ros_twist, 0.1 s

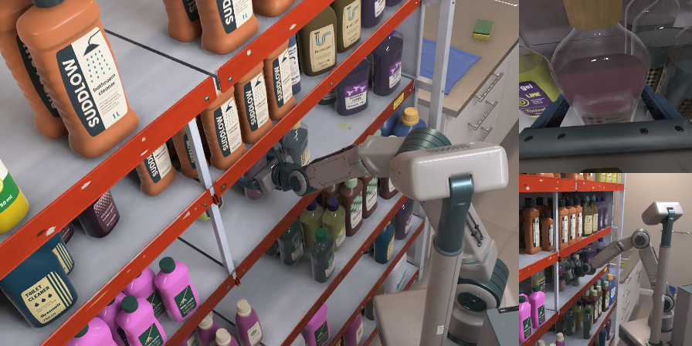R 488 482 1188, 70 59 -39, 65 -76 1, 102. Camera -696 440 2370, 70 1 -71, -10 -99 -12

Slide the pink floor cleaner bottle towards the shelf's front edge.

twist: {linear: {x: 0.009, y: 0.009, z: -0.001}, angular: {x: 0.00, y: 0.00, z: 0.00}}
gripper: {position: 0.102}
